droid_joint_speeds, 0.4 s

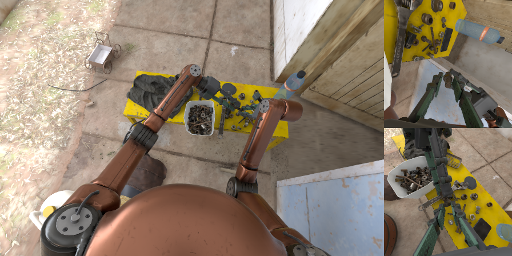R joints 42 -6 16 111 12 -111 113, 687 -186 613, 37 37 -85, 91 -35 24, 20. L joints 64 10 -18 62 86 -83 -148, 706 -132 623, -22 -87 -44, 13 -47 87, 31. Torso joints 157. Camera 250 8 1421, 36 5 -93, 15 -99 0

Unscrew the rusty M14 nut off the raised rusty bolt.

[0.00, 0.00, 0.00, 0.00, 0.00, 0.00, 0.00, 1.00, 0.00, 0.00, 0.00, 0.00, 0.00, 0.00, 0.00, 0.87, 0.000]
